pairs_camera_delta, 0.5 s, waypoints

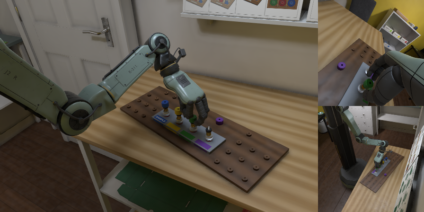R 114 35 956, 12 81 57, 64 37 -67, 37, tips 18 28 148, 31 84 150, 9 84 150, -13 48 75. Base. Camera 1473, -12 -82 -57

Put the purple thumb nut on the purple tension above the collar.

position x=+1 y=-7 z=-4 rotation rx=-0.1 ry=-0.8 rz=-0.5 grip=-1 thumb thumb_x=+1 thumb_y=+1 thumb_z=+0 index index_x=+0 index_y=-1 index_z=+0 middle middle_x=-1 middle_y=+0 middle_z=+0 ring ring_x=+0 ring_y=+0 ring_z=+5 | base forward=+0 left=+0 turn_left=+0.0
